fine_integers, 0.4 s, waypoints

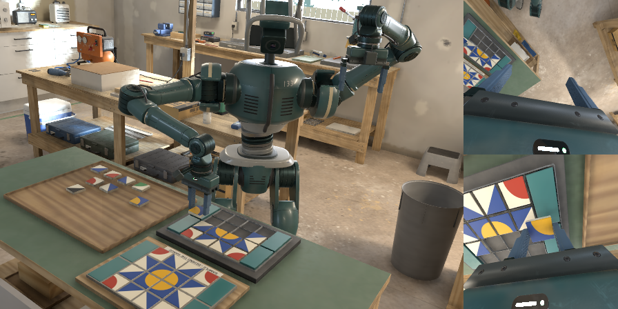R 436 -232 70, -1 0 -100, -63 -78 1, 47. L 349 242 458, 1 0 -100, 0 100 0, 110. Base. Camera 1681 -238 750, -93 7 -37, 5 100 7
43609,-23248,7018,29603,-10414,-114,4719,34921,24170,45793,-7,31281,34,11000,0,0,0

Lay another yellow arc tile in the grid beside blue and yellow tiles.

48260,-12590,6049,29711,-10289,55,4242,34928,24150,45776,-10,31280,21,11000,1,-1,0
